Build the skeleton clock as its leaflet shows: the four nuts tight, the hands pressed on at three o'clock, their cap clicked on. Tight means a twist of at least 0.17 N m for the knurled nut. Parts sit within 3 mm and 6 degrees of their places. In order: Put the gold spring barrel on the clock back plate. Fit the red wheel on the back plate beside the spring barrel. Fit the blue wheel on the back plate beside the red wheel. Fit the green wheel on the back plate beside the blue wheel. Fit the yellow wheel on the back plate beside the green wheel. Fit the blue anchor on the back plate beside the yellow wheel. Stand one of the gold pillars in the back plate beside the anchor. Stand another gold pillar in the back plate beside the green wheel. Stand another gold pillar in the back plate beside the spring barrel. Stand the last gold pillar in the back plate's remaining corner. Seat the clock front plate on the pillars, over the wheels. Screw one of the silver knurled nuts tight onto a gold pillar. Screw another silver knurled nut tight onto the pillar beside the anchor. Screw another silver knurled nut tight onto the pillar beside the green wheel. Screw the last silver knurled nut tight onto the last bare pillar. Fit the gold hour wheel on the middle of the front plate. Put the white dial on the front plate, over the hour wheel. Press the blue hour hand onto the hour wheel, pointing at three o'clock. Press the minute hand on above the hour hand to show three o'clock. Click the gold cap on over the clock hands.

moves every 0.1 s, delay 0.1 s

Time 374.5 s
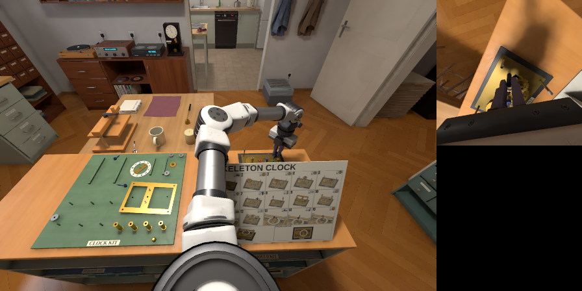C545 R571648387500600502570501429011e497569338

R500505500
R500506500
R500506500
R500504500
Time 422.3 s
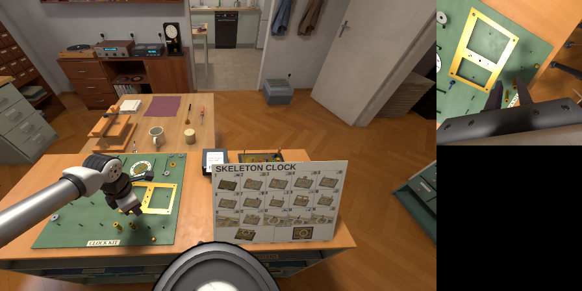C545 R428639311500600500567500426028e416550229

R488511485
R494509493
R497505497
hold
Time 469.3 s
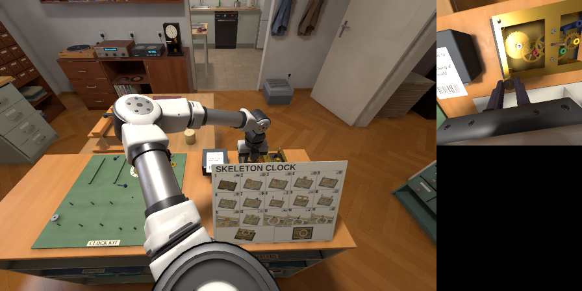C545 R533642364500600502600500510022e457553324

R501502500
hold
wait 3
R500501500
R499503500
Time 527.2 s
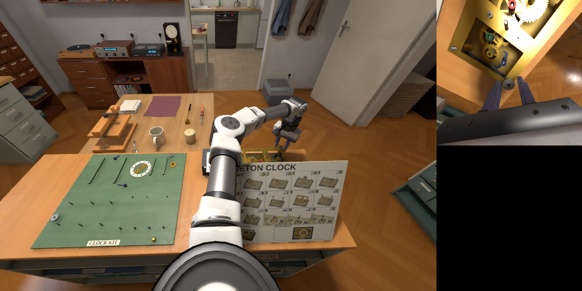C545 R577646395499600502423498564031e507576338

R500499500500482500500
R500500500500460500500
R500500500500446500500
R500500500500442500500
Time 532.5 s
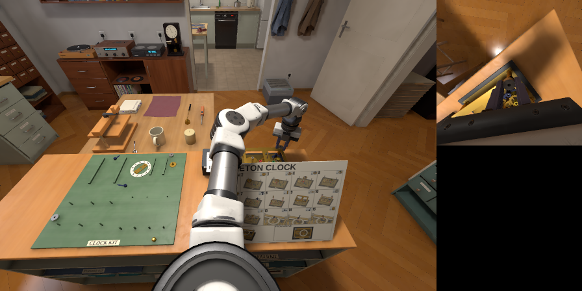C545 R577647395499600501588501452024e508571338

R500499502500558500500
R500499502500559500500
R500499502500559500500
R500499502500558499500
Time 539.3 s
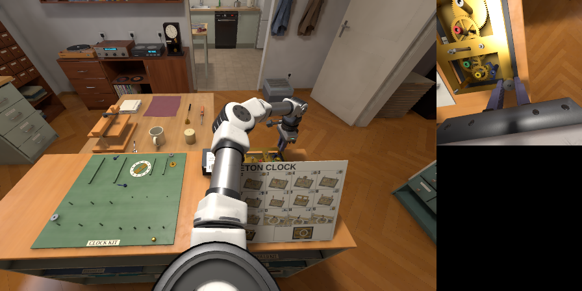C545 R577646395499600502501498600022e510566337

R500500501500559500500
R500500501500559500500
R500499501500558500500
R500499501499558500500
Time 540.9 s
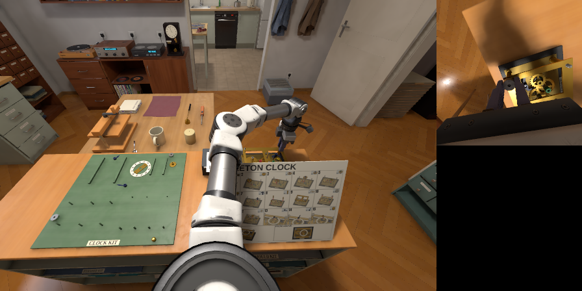C545 R577647395500600502483502401022e507574338

R500499501500558500500
R500499501500559501500
R500499501500559501500
R500499501500558501500
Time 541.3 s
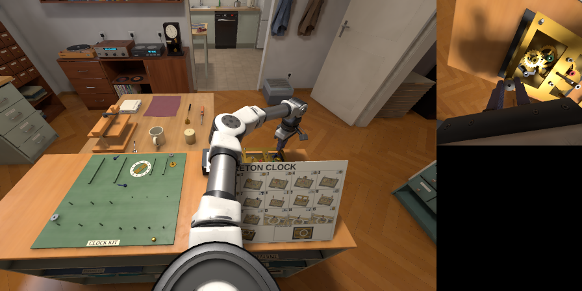C545 R577647395500600502416501445022e507575338

R500499501500558501500
R500499501500558501500
R500499501500559501500
R500499501500557501500
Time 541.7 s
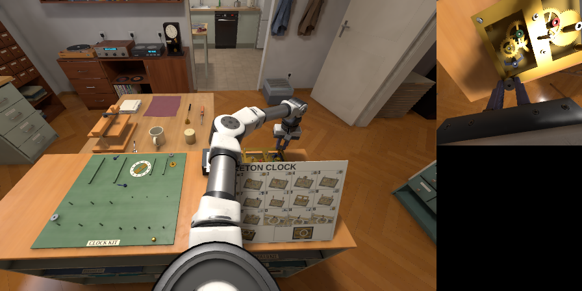C545 R577647395500600502403499523022e506576338

R500499501500540500500
R500499501500518500500
hold
hold
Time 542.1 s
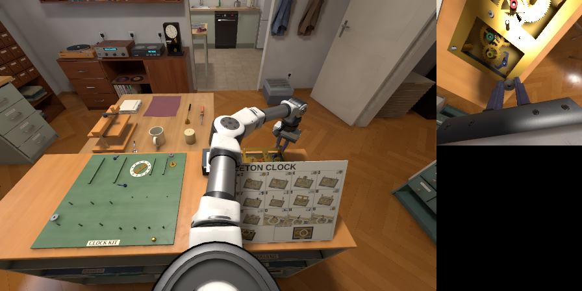C545 R577647395500600502423498564022e506577338

R500499501500500500510
R500499501500500500509
hold
hold
R500500500500499500500
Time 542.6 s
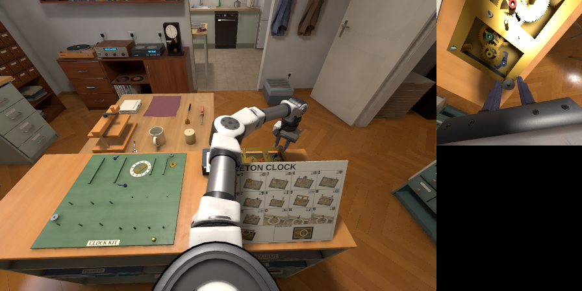C545 R577647395500600502423498564031e506577338

R500500500500482500500
R500500500500460500500
R500500500500446500500
R500500500500443500500
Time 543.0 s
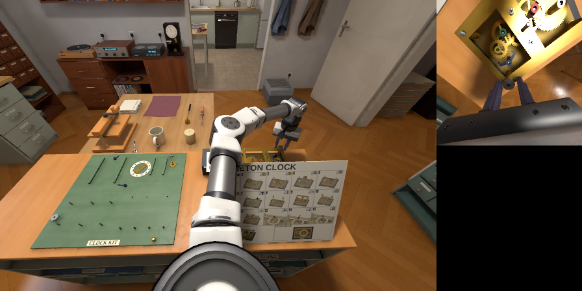C545 R577647395499600502405499533031e507576338

R500500500500442500500
R500501500500442500500
R500501500500442500500
R500500500500442500500
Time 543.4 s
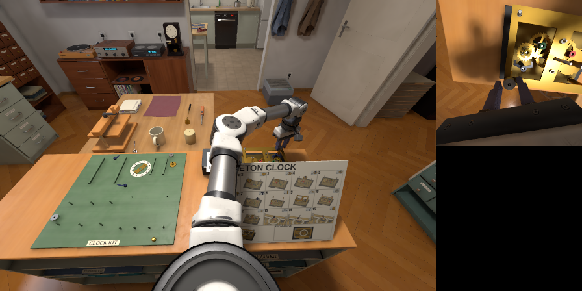C545 R577647395499600502417500444031e507575338

R500500500501442500500e501494500
R500500500501443500500
R500500500500443500500
R500500500500442499500
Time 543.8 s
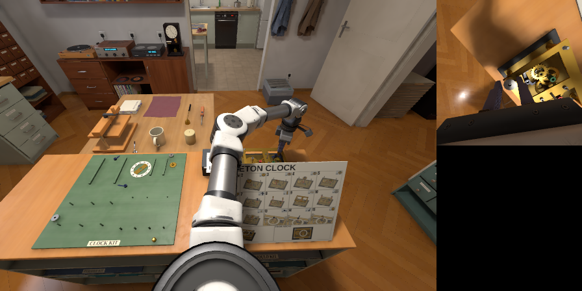C545 R577648395499600502474502403031e508575338

R500499500501442499500
R500499500501442500500
R500500499500442500500
R500501500500443500500
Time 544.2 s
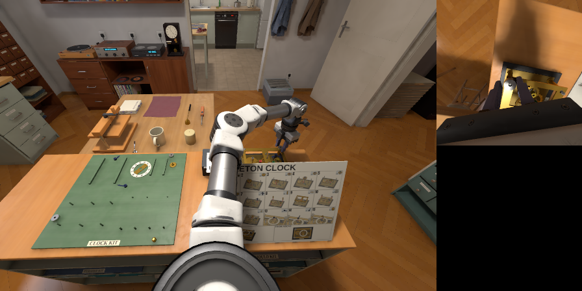C545 R577647395499600502554502416031e508573338

R500501500500443500500
R500500500500442500500
R500500500500442500500
R500500500501442500500
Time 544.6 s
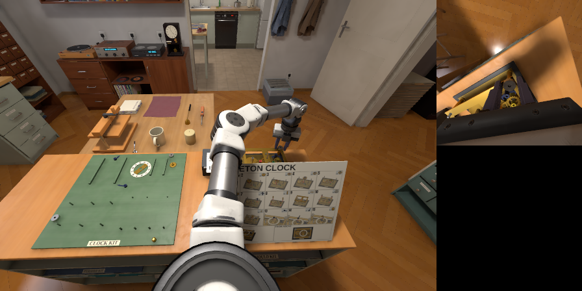C545 R577648395499600502598501482031e508572338

R500500500501442500500
R500500500500442500500
R500500500500443500500
R500500500500443500500e504492499
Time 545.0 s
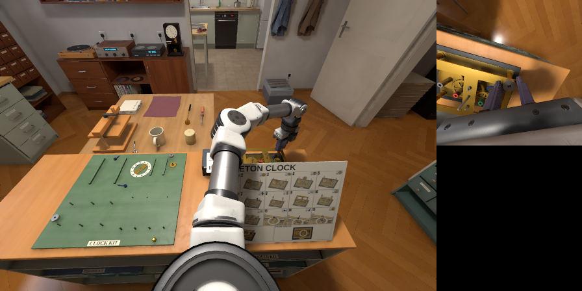C545 R577648395499600502574499568031e509570338

R500500500501442500500
R500499500501442500500
R500500499500442500500
R500500500500444500500
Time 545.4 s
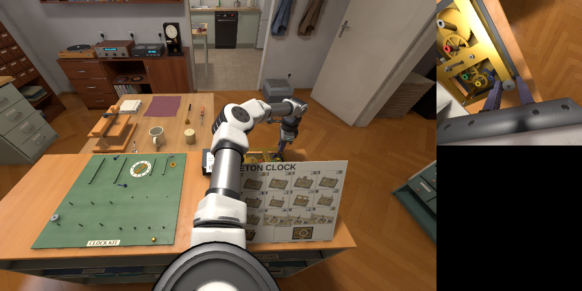C545 R577647395499600502511498599031e510567337

R500500500500461500500
R500500500500483500500
hold
hold
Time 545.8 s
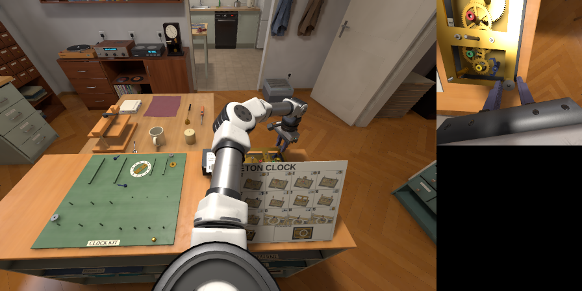C545 R577647395499600502466498594031e511566337

R500500500500500500469
hold
hold
hold
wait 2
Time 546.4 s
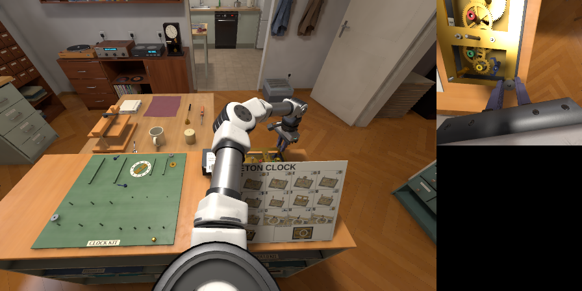C545 R577647395499600502466498594024e511566337

R500500501500501500500
R500500501500518500500
R500500501500541500500
R499500501500555500500
R499500501500558500500
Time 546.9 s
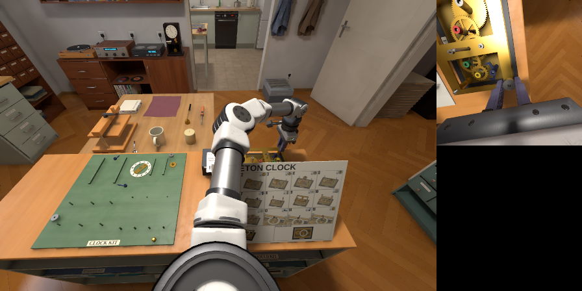C545 R577647395499600502502498600024e510567337

R500500501500558500500
R500500501499559500500
R500500501499559500500
R500500501500559500500
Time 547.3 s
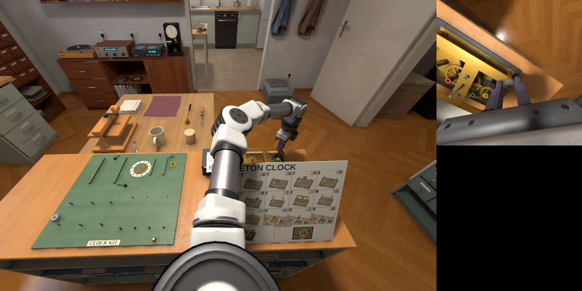C545 R577647395499600502574500567024e509569338

R500500501500559500500
R500500502500559500500
R500500502500558500500
R500500502500558500500
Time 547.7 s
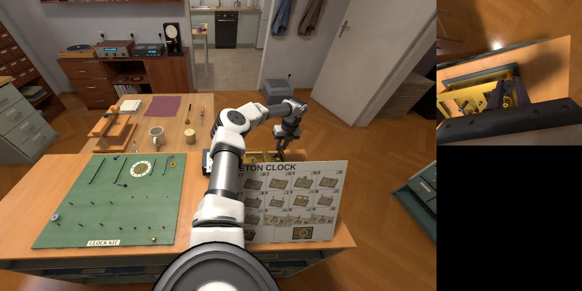C545 R577647395499600502598501480024e508571338

R500500500500558500500
R499500500500558500500
R499500500500558500500
R499500500499558500500
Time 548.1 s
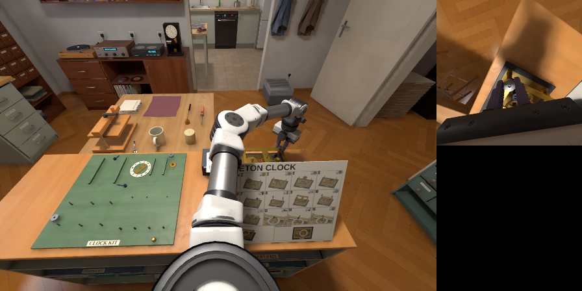C545 R577647395500600502560502420022e508573338

R499500501499558501500
R499500501500557501500
R499500501500547500500
R499500501500535500500
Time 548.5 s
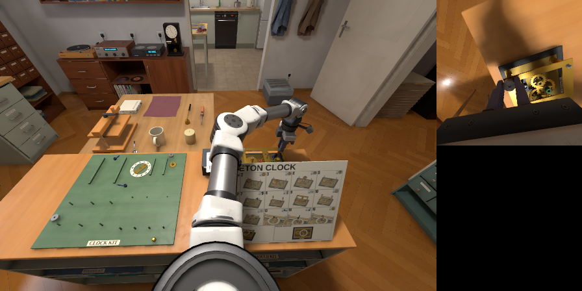C545 R577647395499600502484502401022e508574338

R499500502500527500500
R499499502500524500500
R499499502500517500500
hold
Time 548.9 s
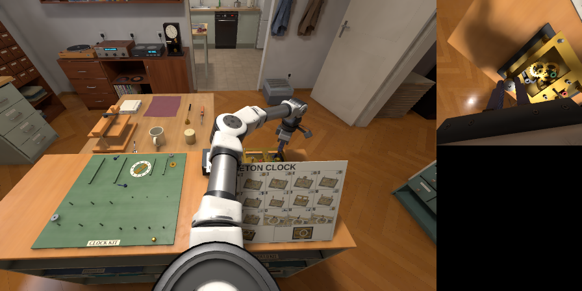C545 R577647395500600501448501414022e507575338

hold
R499499502501505500500
R499499502501511500500
R499499502501514500500
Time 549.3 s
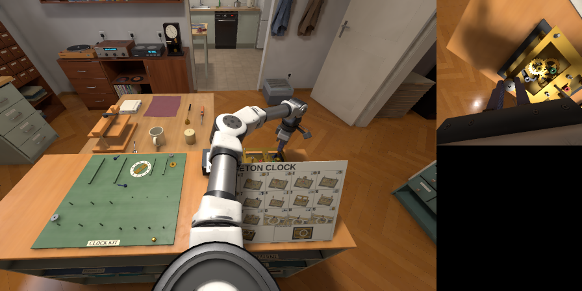C545 R577647394500600501440501420022e507575338

R499499502501514500500
R499499502501509500500
hold
hold
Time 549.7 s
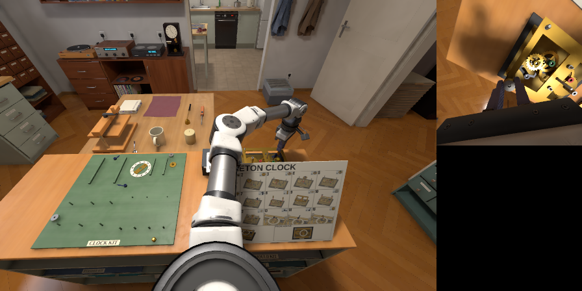C545 R577647395500600502430501429022e507575338

R499499502500506500500
R499499502500511500500
hold
R499499502501503500500
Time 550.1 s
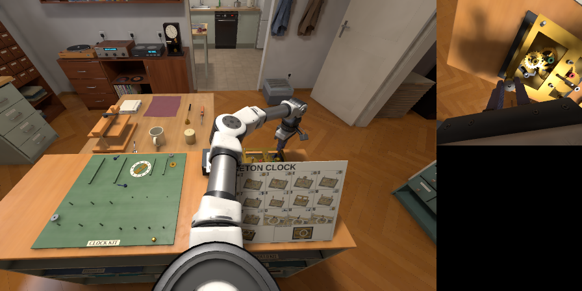C545 R577647395500600501423501436022e507575338

hold
hold
R500500500500500500500
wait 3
R500500500500500500511
hold
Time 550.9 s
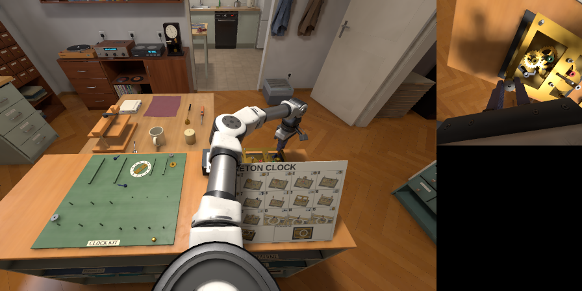C545 R577647394500600501423501436022e507575338

hold
hold
R500500500
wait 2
R498487501500499500504
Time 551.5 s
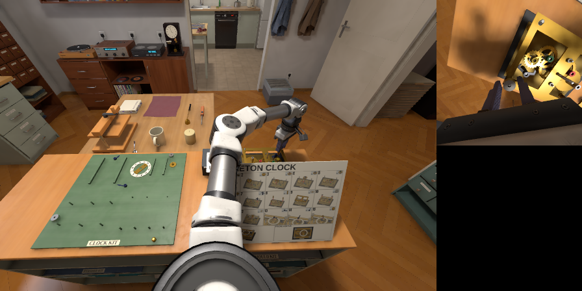C545 R577647395500600501423501436033e507575338

R494474502501496500500
R479469501501491500500
R462476500500486501500
R449487500499483500500
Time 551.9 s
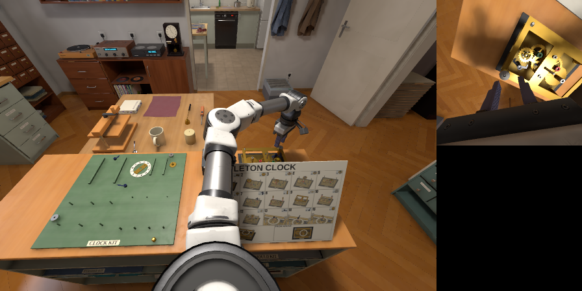C545 R571638395499600502429501430037e503571338

R445497499499482500500
R443502499499482500500
R443503500499483500500
R442503500500483500500
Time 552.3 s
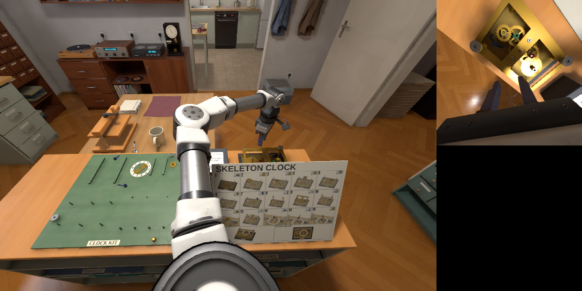C545 R545637395499600501451501413037e478566335

R443503500500482500500
R443503499499482500500
R443503500499483500500
R443503500500483500500
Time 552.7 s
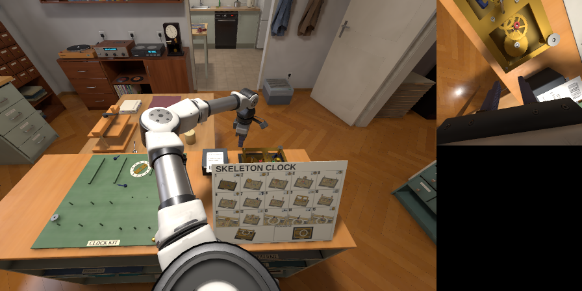C545 R525638394499600501472501404037e465565331

R443503500500482500500
R443503499499482500500
R443503500499482500500
R443503500500483500500
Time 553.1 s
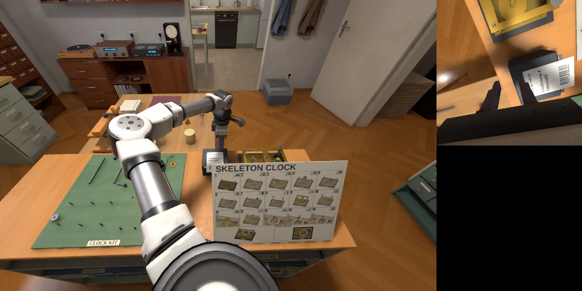C545 R501639394500600500497500400037e450564323

R443504500500483500500
R443504500500482500500
R443504500499482500500
R443503500499483500500
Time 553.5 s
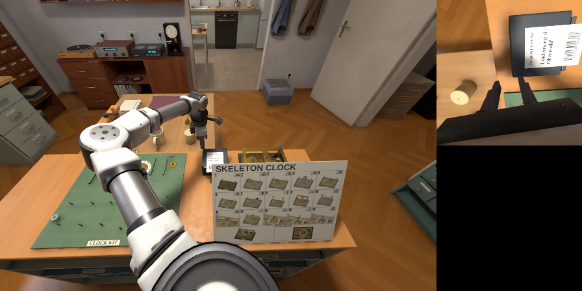C545 R477641394500600500522500402037e440565315

R443503500500483500500
R443503500500482500500
R445505500500482500500
R451511500500484501500
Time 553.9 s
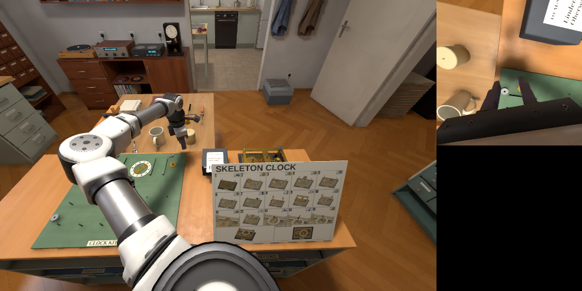C545 R450642394501600500548500413037e432567307

R460517500500486501500
R475521500500489500500
R488520500500492500500
R496513500
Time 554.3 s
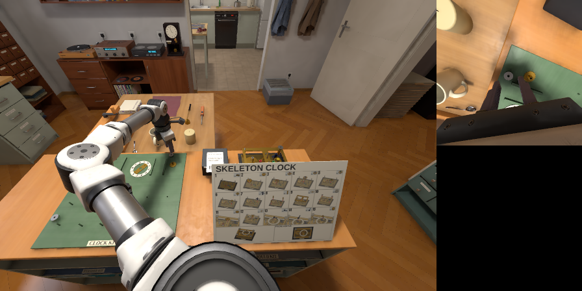C545 R439649393501600500561500421037e431570306

R499506501
hold
R500501500
hold
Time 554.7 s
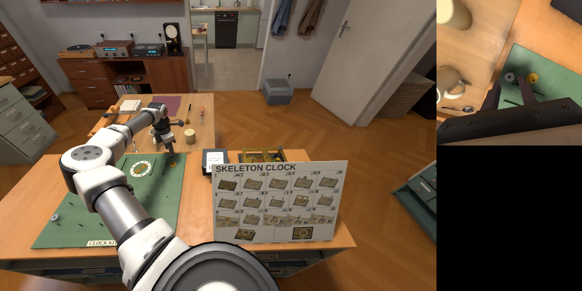C545 R438651394500600500563500422037e431572306

hold
hold
R500510500
R500521500
R500524499
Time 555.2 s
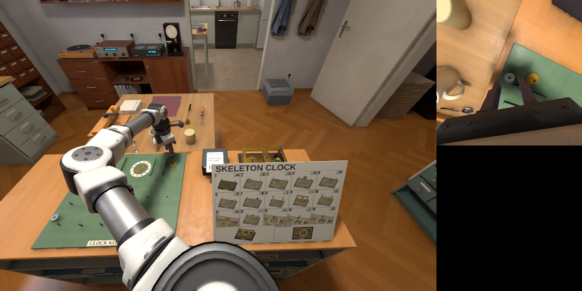C545 R438654394500600500563500422037e431573306

R500518500
R500509500
R500504500
hold
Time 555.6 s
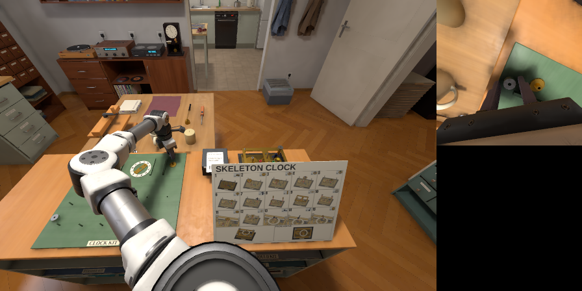C545 R438660393500600500563500422037e431577307

hold
R500500500500500500463
hold
hold
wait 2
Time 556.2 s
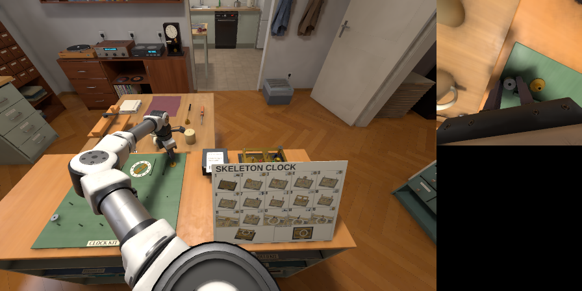C545 R438661393500600500563500422024e431577307

hold
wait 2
R501487500500499500500
R503473499500496500500
R509460498500491500500
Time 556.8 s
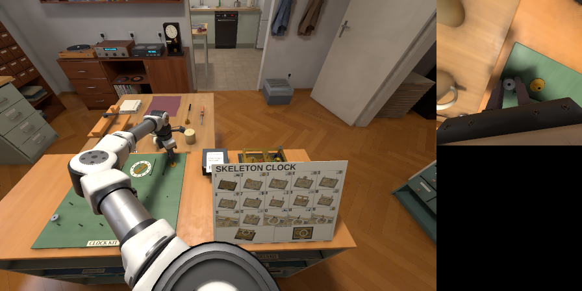C545 R438659393500600500563500422024e431576307

R518456496500486500500
R532461493500483500500
R543471491499482500500
R550483490499482500500
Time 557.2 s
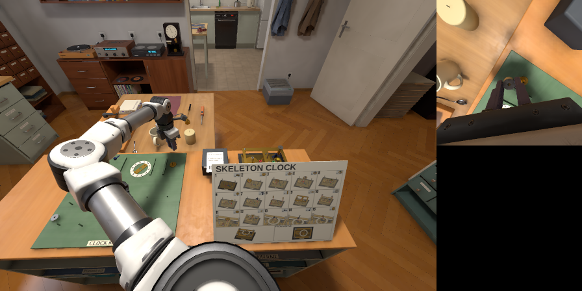C545 R446643392500600501576501435024e430566304

R553491489499483500500
R555497488500483500500
R555499489500482499500
R555500489500482499500
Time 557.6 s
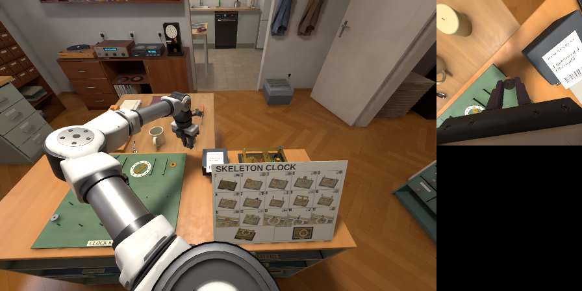C545 R467638388500600500590500456024e433559306

R554500489500482500500
R555500488500482500500
R555500488500482500500
R554500489500482500500
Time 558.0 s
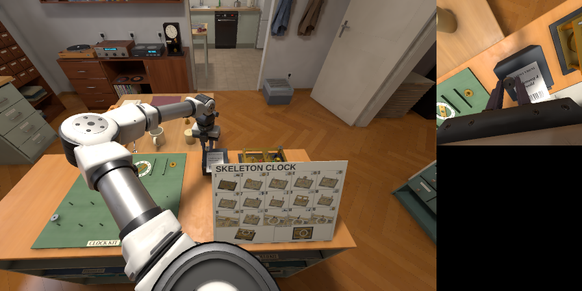C545 R490638383500600501598500480024e439555312

R554500489500482500500
R554500488500482499500
R555499488500482499500
R555500489500482500500
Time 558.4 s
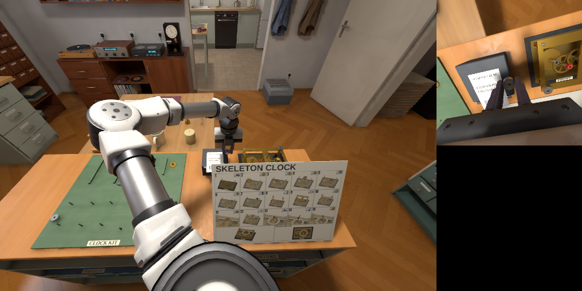C545 R516638378501600502600499509024e452552321

R554500489500482500500
R554500489500482500500
R554500489500483500500
R555500489500483500500
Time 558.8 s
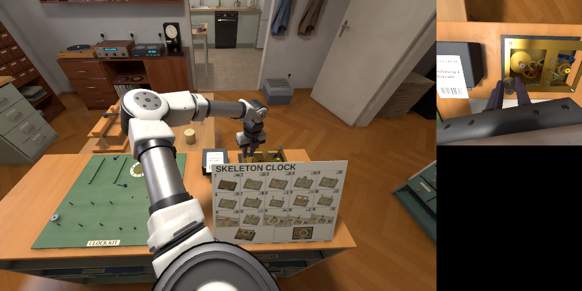C545 R536638374501600502595499531024e463551327

R555500489500482500500
R554500489500482500500
R553500489501483500500
R549501489501484500500
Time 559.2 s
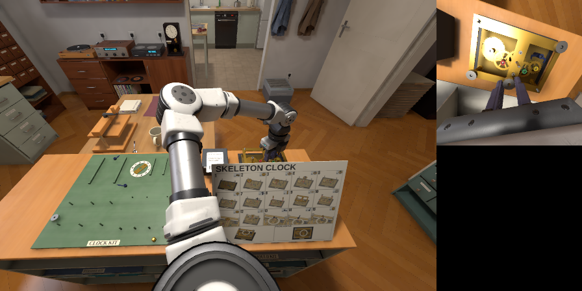C545 R558638370500600502584499554024e481551333

R543503491500486500500
R529509494500489500500
R516513497500493500500
R506510499
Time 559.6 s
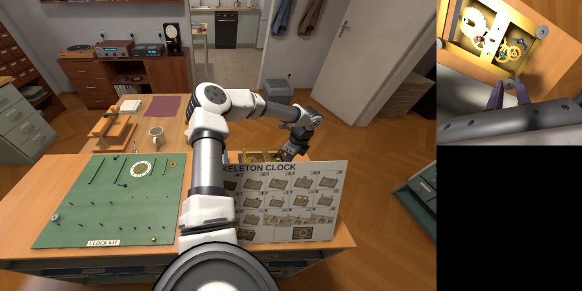C545 R576640366500600502572499570024e496552335

R503505500500499500500
hold
hold
hold
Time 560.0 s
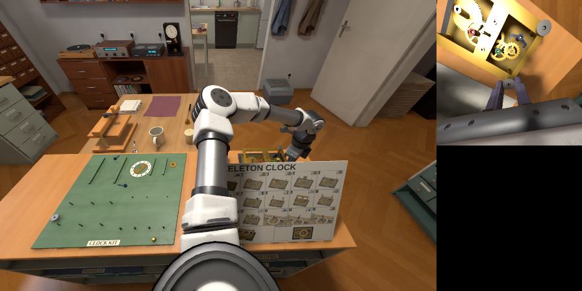C545 R578643366500600502570499572024e498554336

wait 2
R500501500
R500503500
R501505500
R501506500
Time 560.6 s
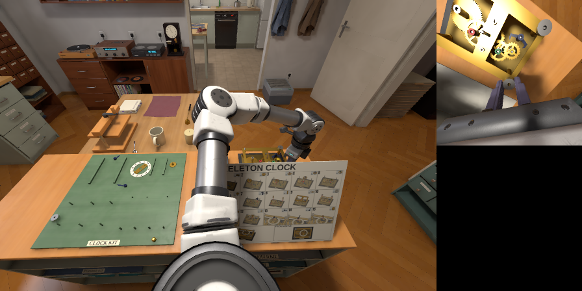C545 R578644366500600502570499572024e498555336

R500506500
R500506500
R500506500
R500504500
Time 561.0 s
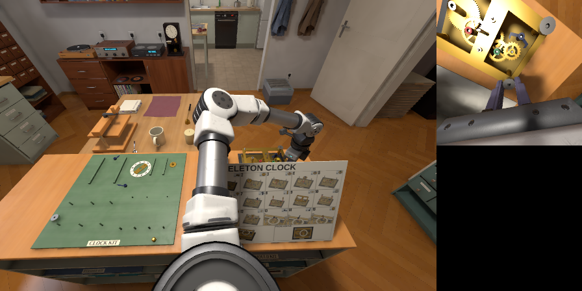C545 R578646366500600502570499572024e498556336

R500500500
hold
hold
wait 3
R500500501500523500500
